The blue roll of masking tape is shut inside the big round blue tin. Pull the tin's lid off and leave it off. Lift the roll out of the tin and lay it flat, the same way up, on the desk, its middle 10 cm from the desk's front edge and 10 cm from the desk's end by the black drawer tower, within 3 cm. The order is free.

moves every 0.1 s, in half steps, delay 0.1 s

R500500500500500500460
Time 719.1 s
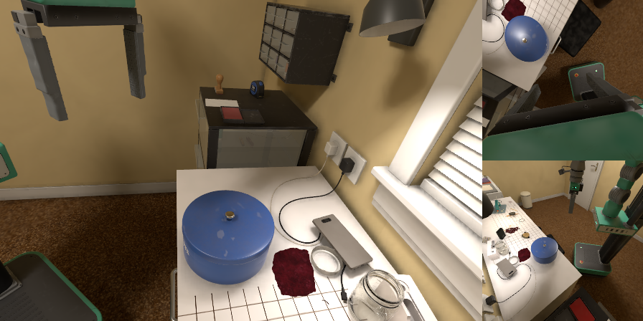C534 R457542338500600500445500417110e365460337

R511510502499496496460
R525524505498488489460
R544544511495480486500
R561562514495478482500
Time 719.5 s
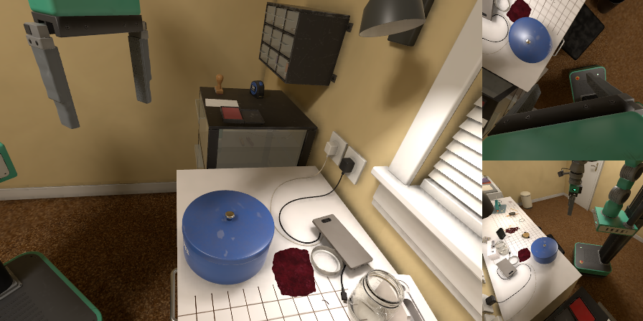C534 R460545339504600499450501414110e366461337

R572574516494474477460
R575574517495472475460
R573576518495472475462
R576578519495470475500
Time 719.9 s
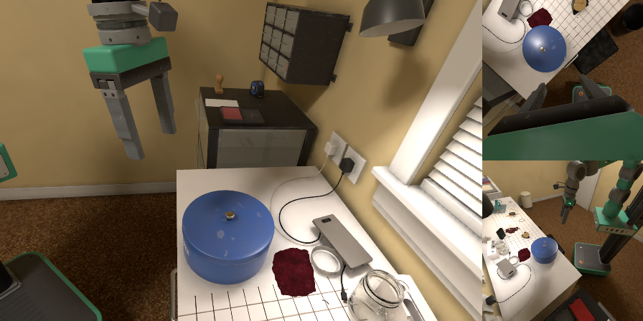C534 R475560342519598497467504406074e373464339

R576578519494470473500
R575576517494472473500
R569578516495472475500
R565580514496474476500
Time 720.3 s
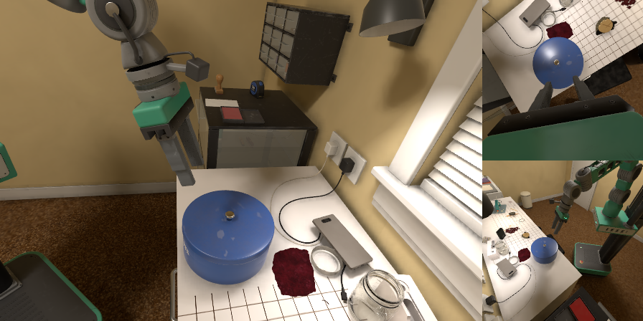C534 R491577346536593499489503401050e382470340

R556566510496476476500
R541552506496478481500
R526530502497484485500
R510514500
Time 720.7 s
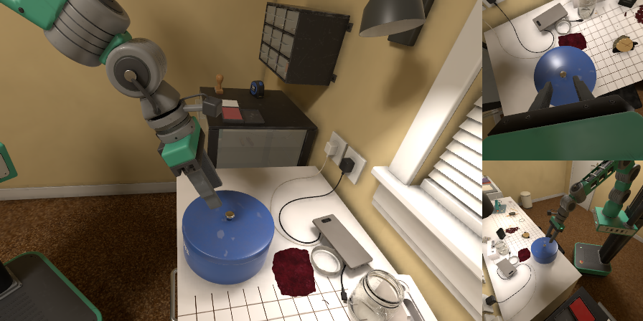C534 R501590348548588503506500400050e391477341

hold
hold
R502502499502500499486
R512514499501500494500
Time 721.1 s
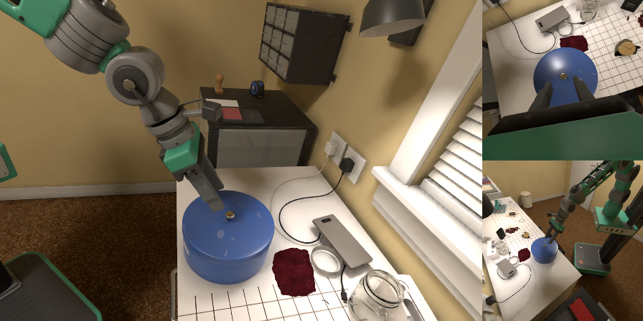C534 R502591348550587504507500400050e392478340

R523530499500502490500
R532544500501502487500
R533546499501500484500
R526538499501500487500
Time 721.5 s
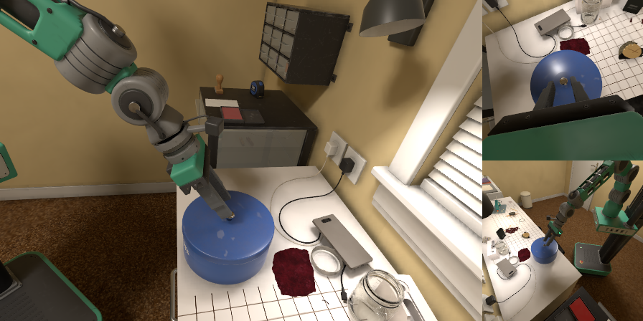C534 R507598348556583504506500400036e396482340

R520528501500500490500
R511514502
hold
hold
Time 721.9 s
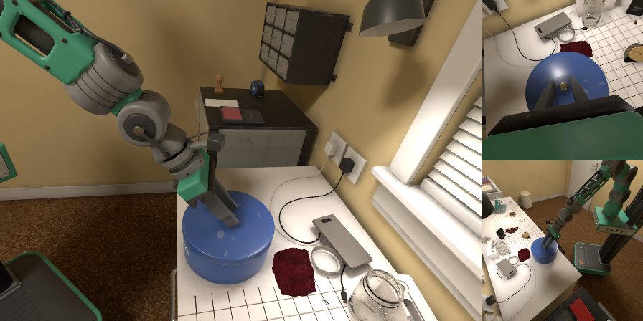C534 R510603348560580504507500400036e400487341

R500498500500500500464
hold
hold
hold
hold
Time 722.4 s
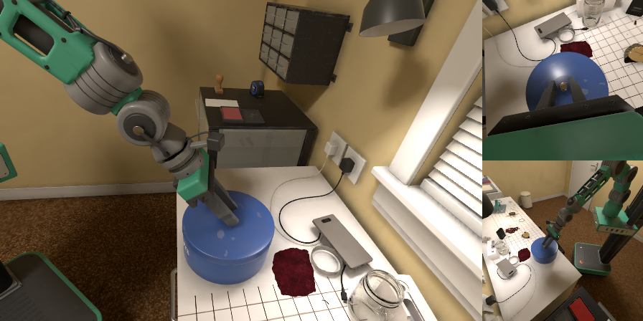C534 R510603348560580504507500400026e400487341

hold
hold
hold
R502490499
R501478497
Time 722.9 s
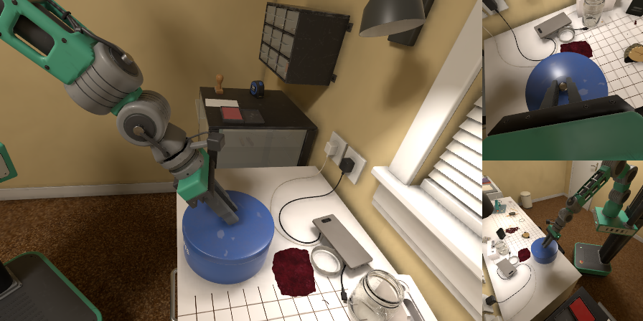C534 R510603348560580504507500400020e400487341

R499468498
R499464498
R500464500
R500468500
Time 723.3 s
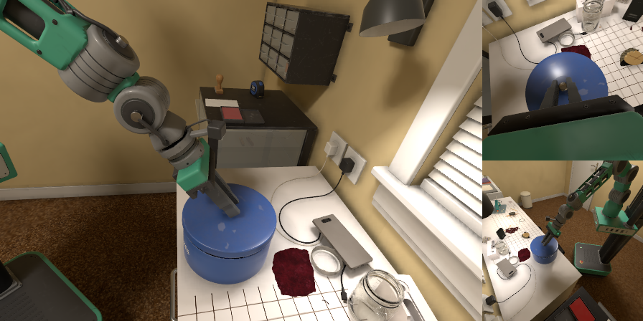C534 R510596348560580504507500400020e397484340

R500480500
hold
hold
R511498519500498500500
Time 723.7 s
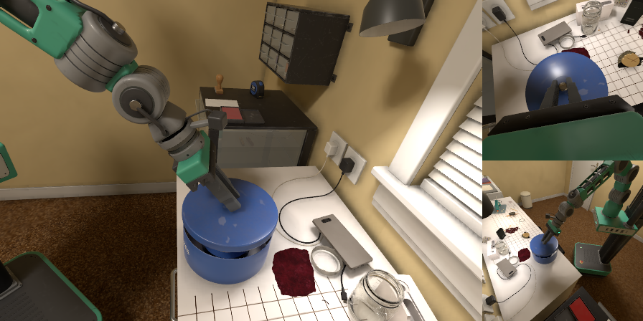C534 R510593348560580504507500400020e396482340

R521498541500494500500
R535500566500492500500
R543500580501490497500
R548498591501490497500
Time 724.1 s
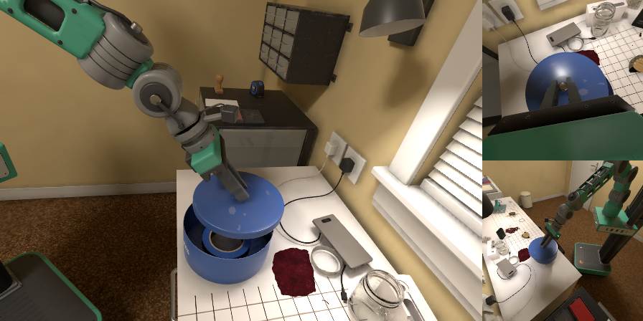C534 R516593358560580507511500401020e399484343

R549498593502488499500
R549498593500488500500
R549498593500488500500
R550500594501488497500
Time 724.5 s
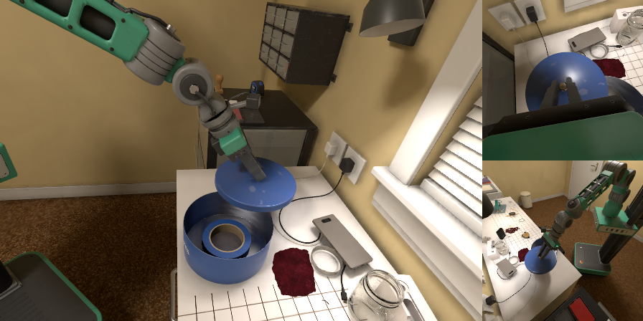C534 R527593377559580511519500402020e406493350

R549508593501488497500
R546528585502490499500
R541550574502490499500
R530574555501490497500
